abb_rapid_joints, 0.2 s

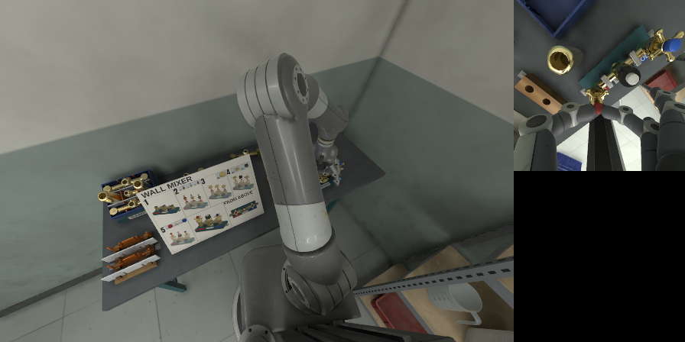R joints -27 37 -59 117 20 61 47, 473 -180 136, -9 -3 -100, -43 -90 6, 9, tips 0 -19 158, 30 95 176, 0 13 161, -30 95 176. Torso joints 810. Camera 13 147 820, 59 -8 -80, -13 -99 0
MoveAbsJ [-26.8,37.4,-59.3,117.1,20.0,60.7,46.5], vmax, fine, tool0;
g_MoveTo 9.5;
Set_thumb [0.0,-19.3,158.1];
Set_index [30.3,94.9,176.1];
Set_middle [0.0,13.5,160.7];
Set_ring [-30.3,94.8,176.3];
Set_torso [809.7];

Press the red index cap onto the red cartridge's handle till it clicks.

MoveAbsJ [-26.7,37.5,-59.2,117.1,20.1,60.6,46.5], vmax, fine, tool0;
g_MoveTo 0.0;
Set_thumb [0.0,-2.2,148.0];
Set_middle [0.0,-14.4,140.8];
Set_ring [-30.3,94.7,176.4];
